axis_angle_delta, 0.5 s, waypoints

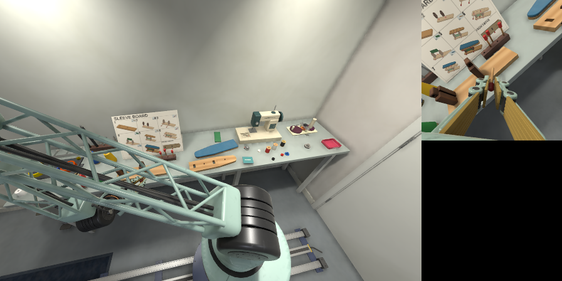R 623 50 82, 48 -61 -63, -84 -12 -53, 13. Base. Camera 30 145 850, 44 -56 -70, -79 -61 0

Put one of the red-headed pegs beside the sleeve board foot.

position: -1.0 3.2 -3.3; rotation: -0.51 0.46 0.73 44.4; gripper: 0.0
base: 0.0 0.0 0.0
